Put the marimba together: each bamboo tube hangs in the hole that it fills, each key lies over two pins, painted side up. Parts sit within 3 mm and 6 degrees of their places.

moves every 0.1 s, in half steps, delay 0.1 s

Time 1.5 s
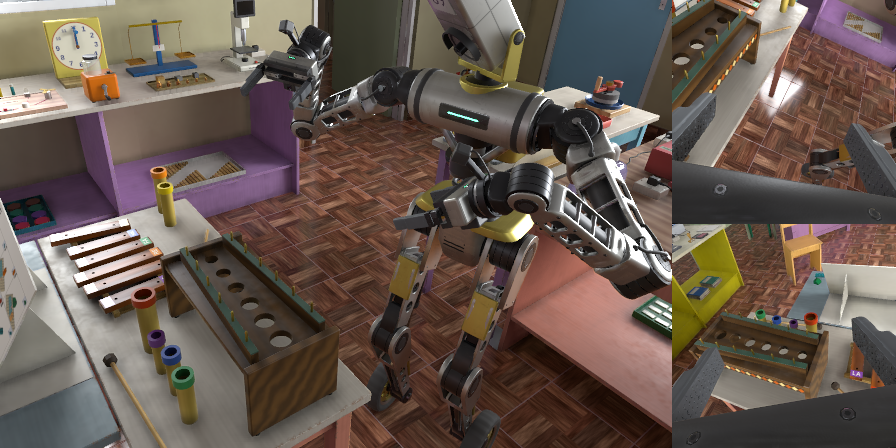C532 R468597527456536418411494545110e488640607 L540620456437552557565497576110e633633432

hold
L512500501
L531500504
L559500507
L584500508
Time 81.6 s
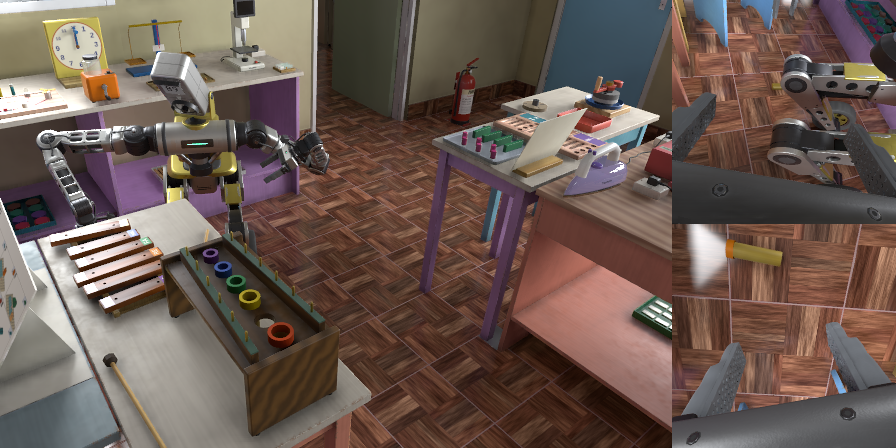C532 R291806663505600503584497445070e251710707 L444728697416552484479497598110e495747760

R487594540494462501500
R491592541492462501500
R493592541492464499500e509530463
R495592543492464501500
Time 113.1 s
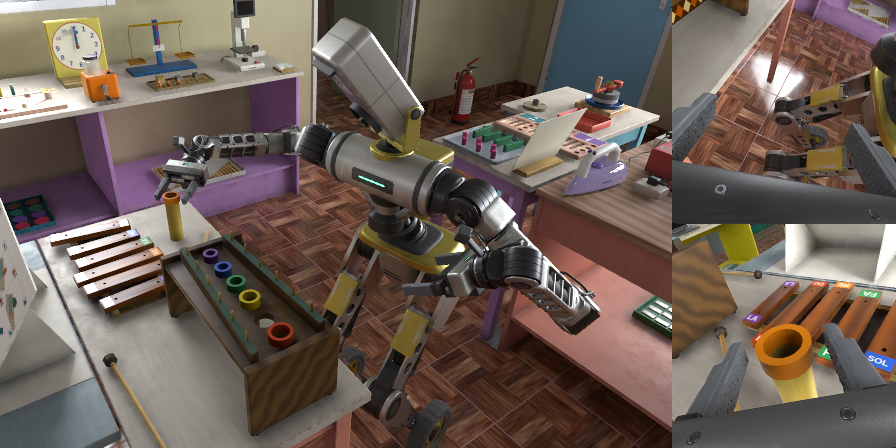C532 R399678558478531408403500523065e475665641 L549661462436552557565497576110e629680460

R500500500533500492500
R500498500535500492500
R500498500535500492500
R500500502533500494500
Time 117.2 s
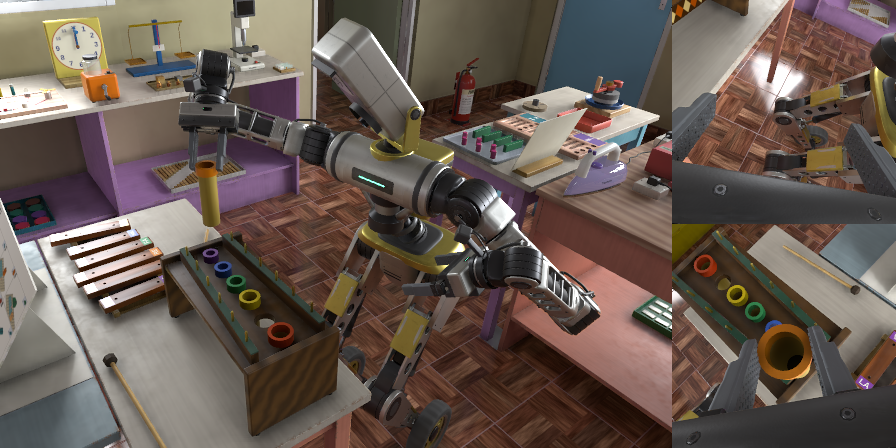C532 R444621486500575434400499499041e424622575 L549661462436552557565497576110e629680460

R561498404498492500500e513472412
R559502404498492500500e519478411
R559506404498492500500e525482410
R558510402500492500500e531484409
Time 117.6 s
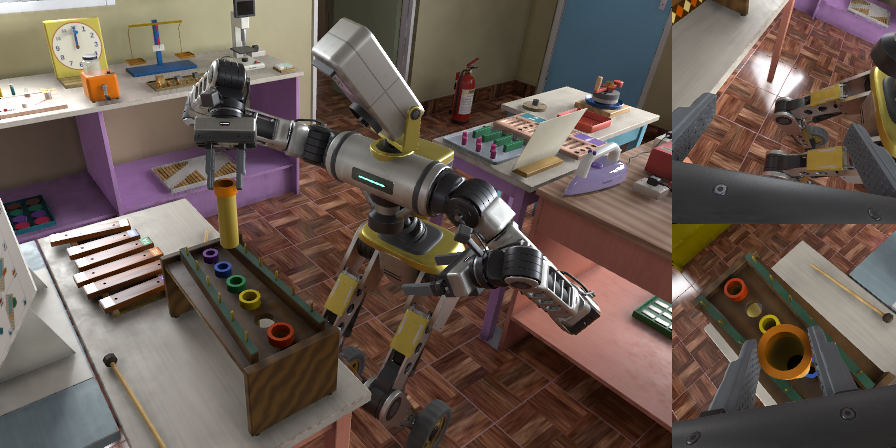C532 R456621465504575434400500494041e428616555 L549662462436552557565497576110e629681460

R559516404500492500500
R559522406498492500500
R552536413498492500500
R543552428498492500500
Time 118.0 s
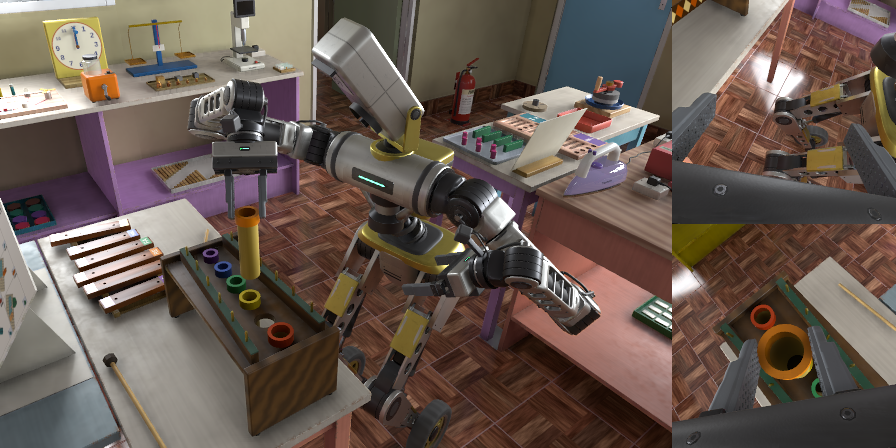C532 R469625445508575434401499488041e436615537 L549661462436552557565497576110e629680460

R528558452
R511552478500498498500
R503534496
R498516500
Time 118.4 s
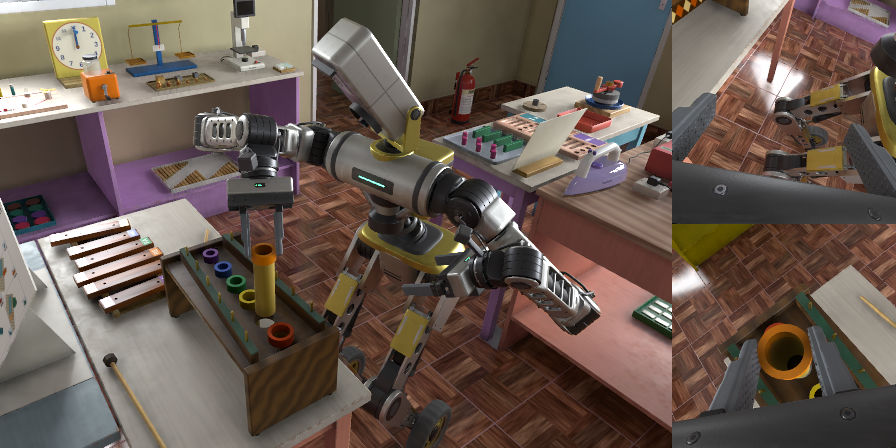C532 R474636436510575434401500485041e437620532 L549661462436552557565497576110e629680460

hold
R500500500
hold
R498504500
R496508499
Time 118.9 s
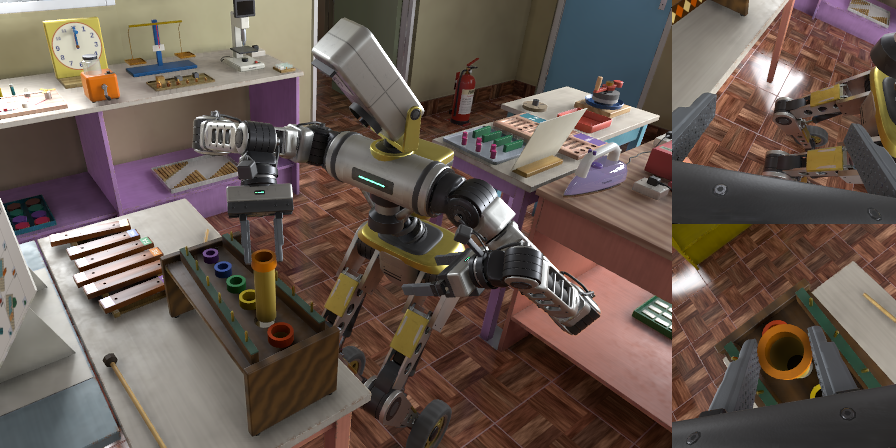C532 R474637436510575434401500485041e437621532 L549661462436552557565497576110e629680460

R494514499
R496516500
R500516500
R502516500
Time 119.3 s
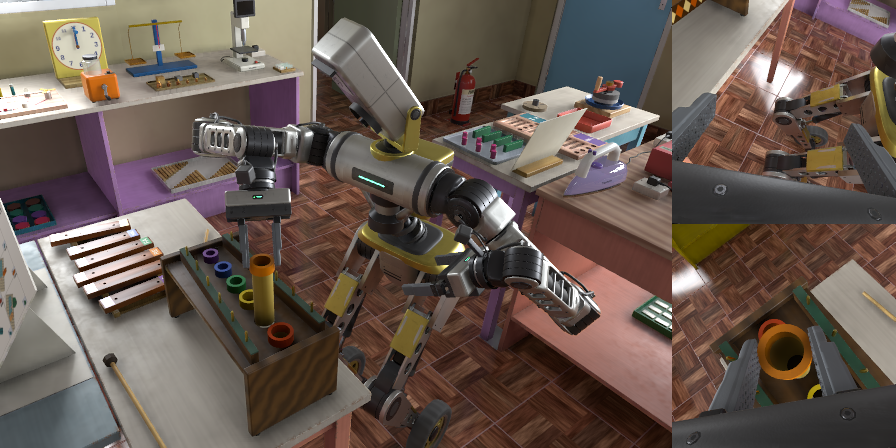C532 R473640436510575434401500485041e436622533 L549661462436552557565497576110e629680460

R500524500
R498538500
R498550500
R500558500
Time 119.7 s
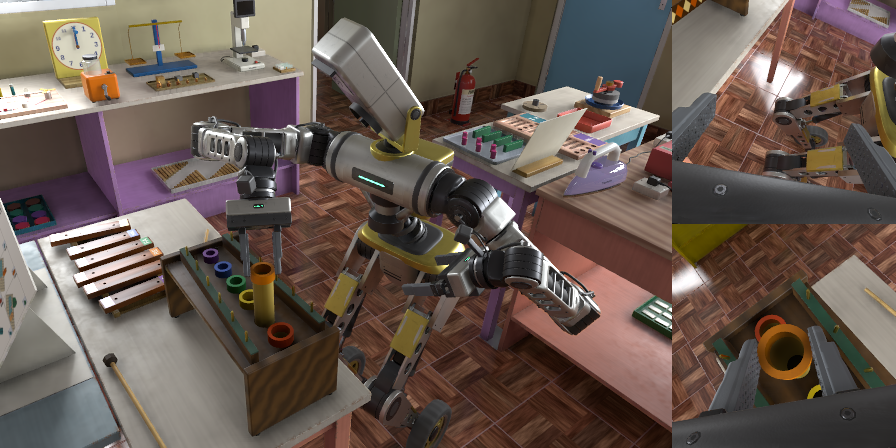C532 R473647436510575434401500485041e434626533 L549661462436552557565497576110e629680460

R500564500
R500566500
R500562502
R500556502
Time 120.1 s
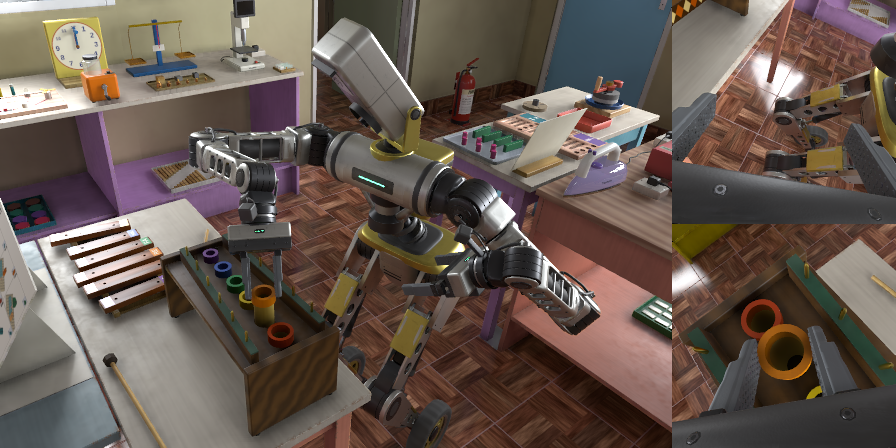C532 R473660436510575434401500485041e432633534 L549661462436552557565497576110e629680460

R500544500
R500532500
R500518500
hold
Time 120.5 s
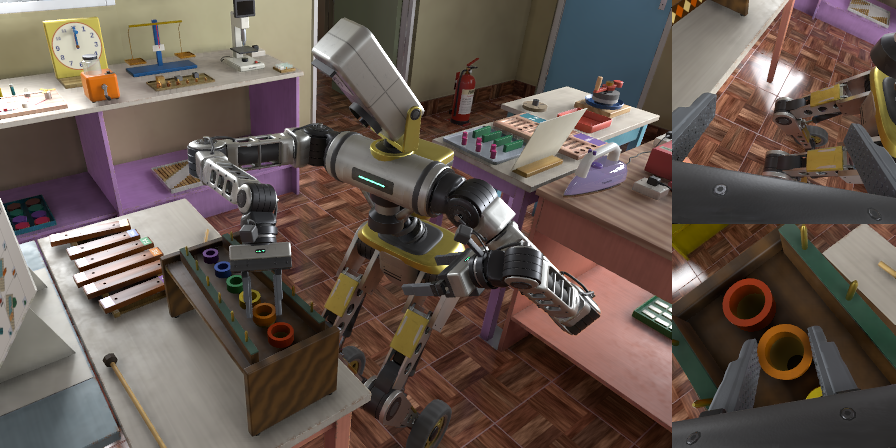C532 R473669436510575434401500485041e432637534 L549661462436552557565497576110e629680460

hold
R500500500
hold
R500500500500500500510
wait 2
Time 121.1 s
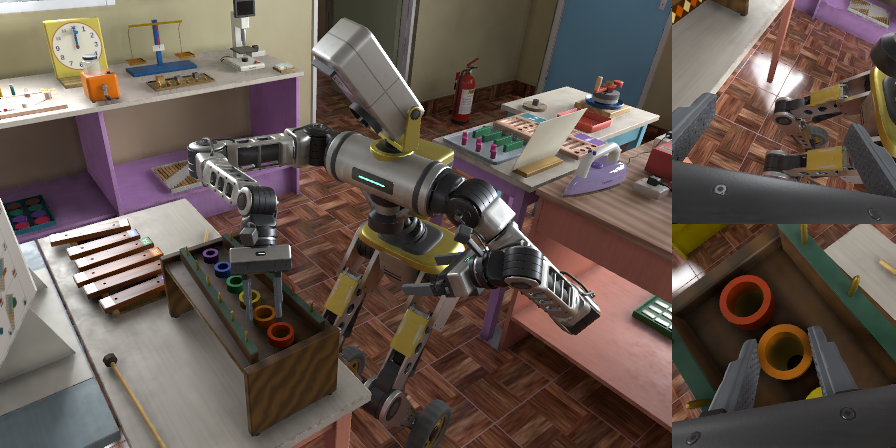C532 R473669436510575434401500485051e432637534 L549661462436552557565497576110e629680460

hold
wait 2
R500480500
R496458502500502500500e502472502
R478438517498510502500
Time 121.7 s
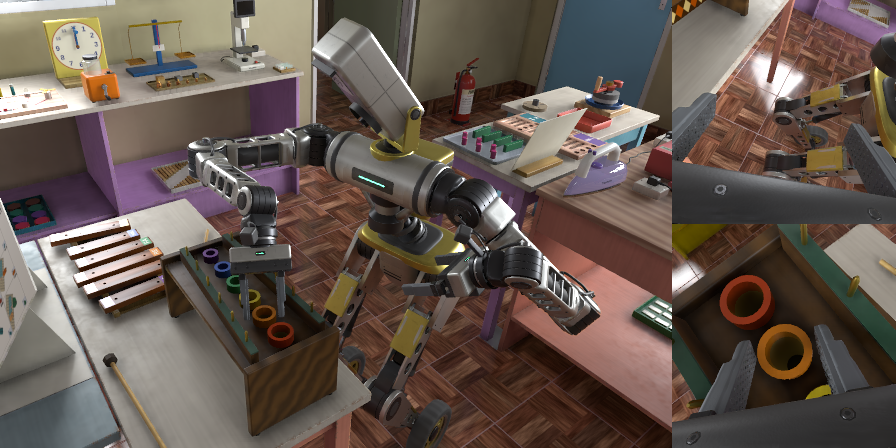C532 R473666436510575434401500485051e432634534 L549661462436552557565497576110e629680460

R454434536498518502500
R432444555498524500500
R419462564498526500500
R412474569496528500500
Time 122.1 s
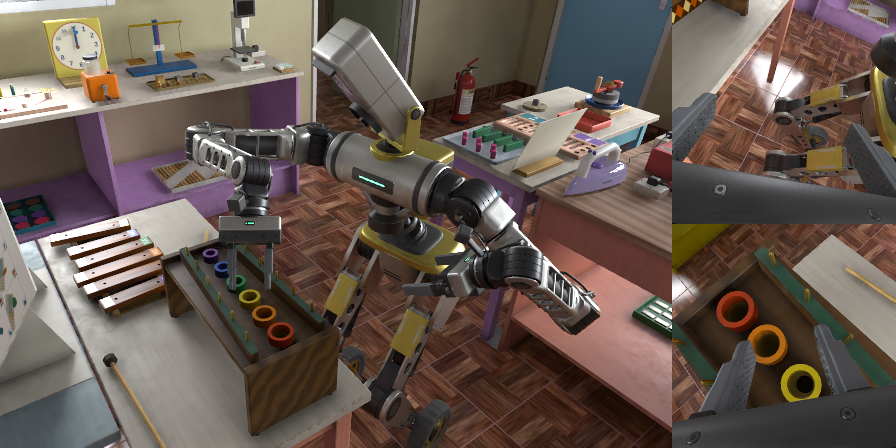C532 R462654445500574433400499499051e427629546 L549661462436552557565497576110e629680460

R410482572496528502500
R408488574498530502500e480498583
R408492574498530500500e485500587
R410496574498528500500
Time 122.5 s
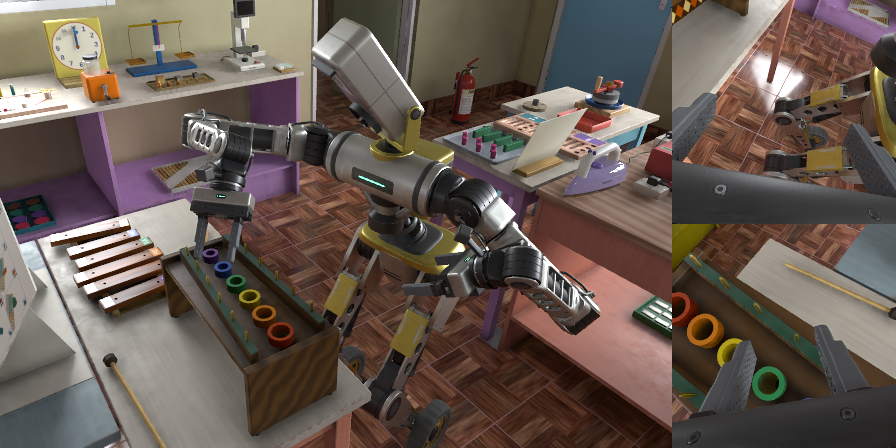C532 R443650460485572432402498520051e423629564 L549661462436552557565497576110e629680460

R410500574498528502500
R410504574498530502500
R410512574498530500500
R412524573498528500500
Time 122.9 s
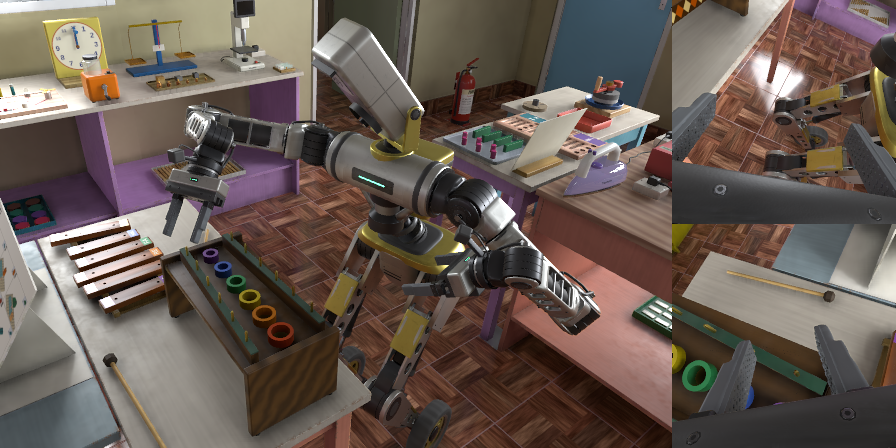C532 R424651476470570435409498540051e422632581 L549661462436552557565497576110e629680460

R414536571498528502500
R420548566498528502500e512520565
R423558562498526500500
R429566559496526500500
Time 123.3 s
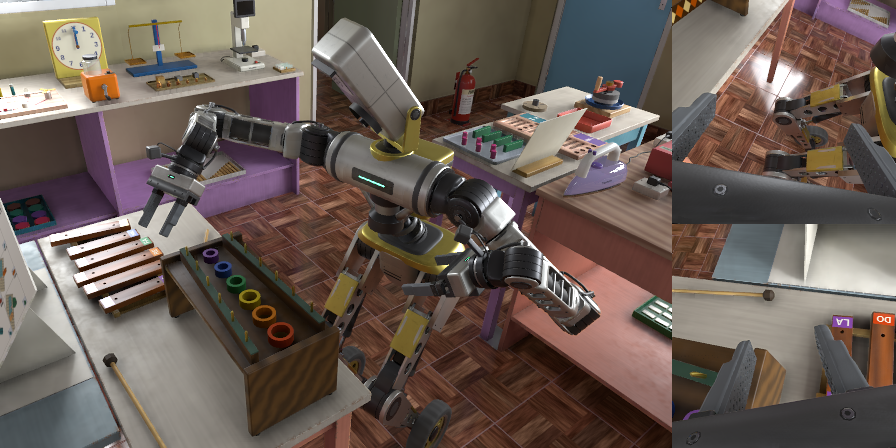C532 R406659491457569442419499558051e424637595 L549662462436552557565497576110e629681460

R432576557498526502500
R438580552498524502500
R442584550498522500500
R449588545498522500500
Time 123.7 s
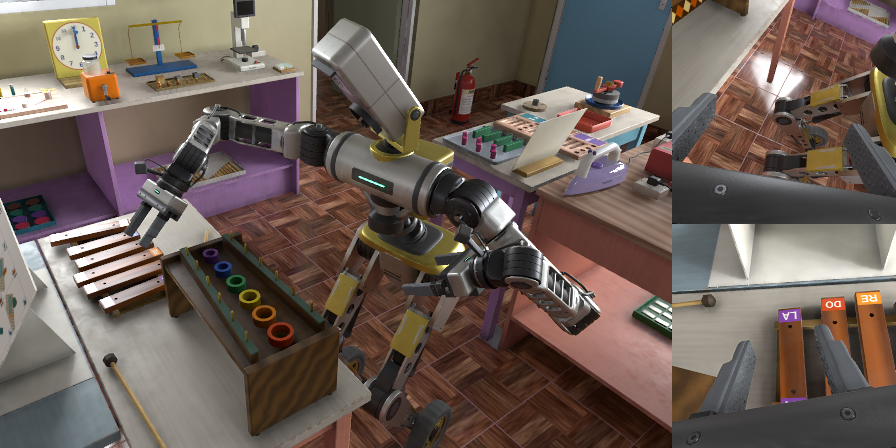C532 R392675503447568449430499572051e427642603 L549661462436552557565497576110e629680460

R458586537498520502500
R473568524498514502500
R485550512498508500500
R495526505500504500500
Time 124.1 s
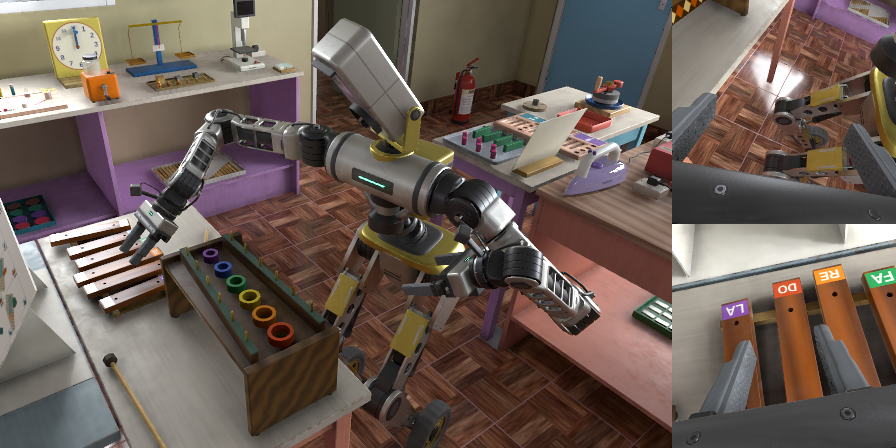C532 R384691509440566455440500580051e428646605 L549661462436552557565497576110e629680460

hold
hold
hold
R502518498500500498497
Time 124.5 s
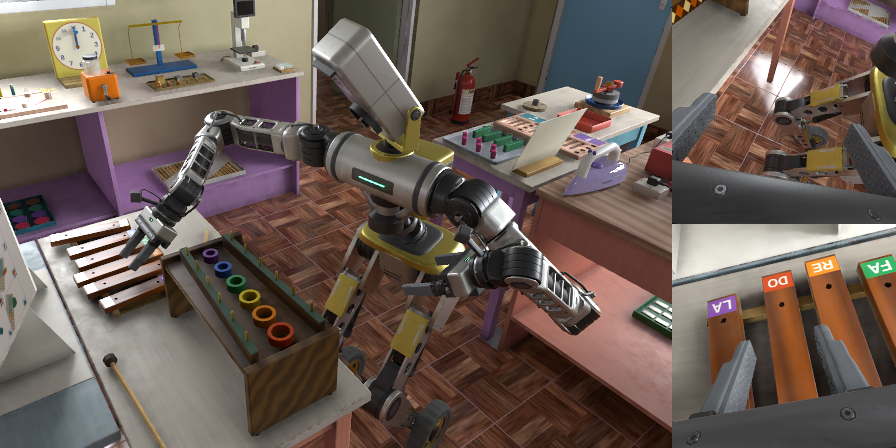C532 R384694510440566456441500581051e428646604 L549661462436552557565497576110e629680460

R502534500500500498497
R500540502
R500534500e498502496
R500530500e497500494
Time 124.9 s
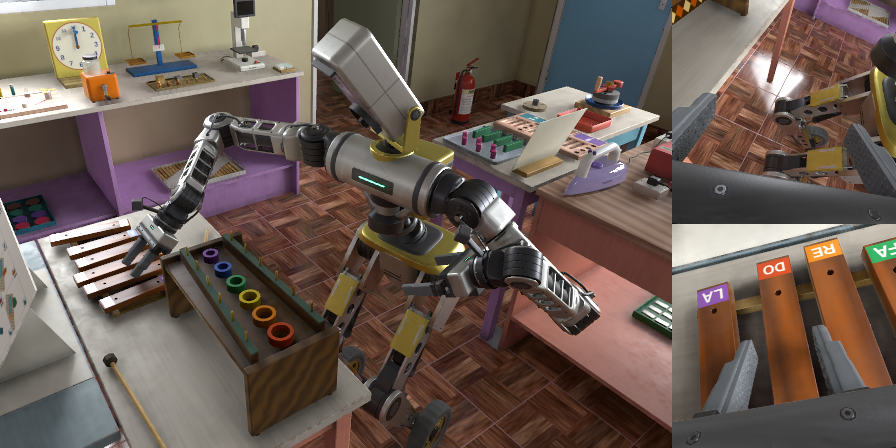C532 R384701510440567456441500581048e427647603 L549661462436552557565497576110e629680460

R500522500
R500514502
hold
R500500500
